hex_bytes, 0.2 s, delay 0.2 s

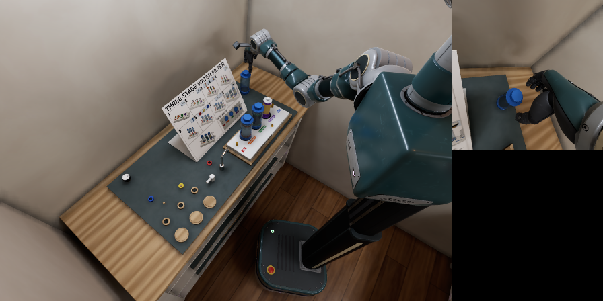R 114 756 1055, -1 100 -1, -15 1 99, 70, tips 15 4 124, 21 89 125, 4 89 125, -12 90 122, -28 91 109. Base. Camera 954, 0 82 57, 100 0 0

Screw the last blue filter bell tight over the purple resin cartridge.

7FD80182D7FA7F580C453800800800800800800800800800800800800800800800800800800
